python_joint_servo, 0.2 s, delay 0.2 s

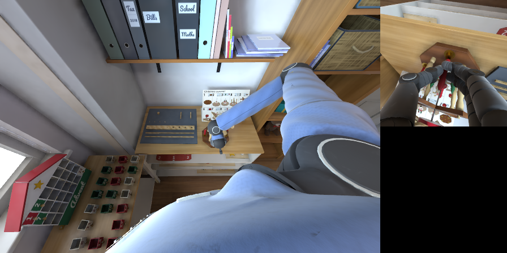R joints 74 53 -129 123 -67 -66 94, 503 -438 99, 39 -38 -84, 36 90 -24, 0, tips 0 -12 176, 15 4 175, -15 15 179. Torso joints 927. Base. Head -23 53. Camera 124 -38 974, 55 -23 -80, -39 -92 0
arm.servo_j([1.300, 0.930, -2.251, 2.155, -1.178, -1.144, 1.640])
arm.gripper.move(0.000)
arm.move_thumb(0.000, -0.012, 0.176)
arm.move_index(0.015, 0.004, 0.175)
arm.move_middle(-0.015, 0.015, 0.179)
torso.move(0.927)
base.move(0.000, 0.000, 0.000)
head.move(-0.403, 0.926)

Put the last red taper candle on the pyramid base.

arm.servo_j([1.286, 0.927, -2.246, 2.155, -1.186, -1.165, 1.653])
arm.move_thumb(0.000, -0.005, 0.173)
arm.move_middle(-0.015, 0.002, 0.174)
head.move(-0.401, 0.925)
